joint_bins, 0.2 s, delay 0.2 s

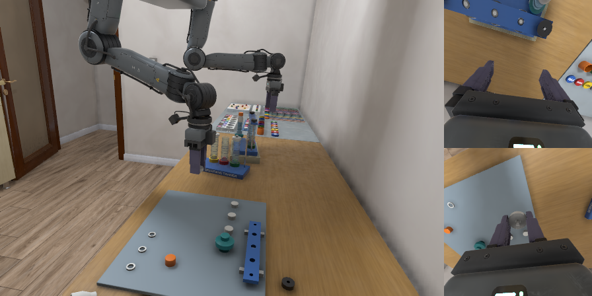R joints -27 -2 -6 104 18 -77 -20, 258 -224 118, 0 0 -100, -12 99 0, 34. L joints -14 -6 25 112 3 -97 -4, 310 386 222, 0 0 -100, -42 91 0, 94. Torso joints 710. Base. Camera 611 -888 428, -37 88 -31, 91 41 6

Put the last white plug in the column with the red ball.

140 142 88 127 143 121 142 0 128 128 128 128 128 128 128 255 128 128 128 128
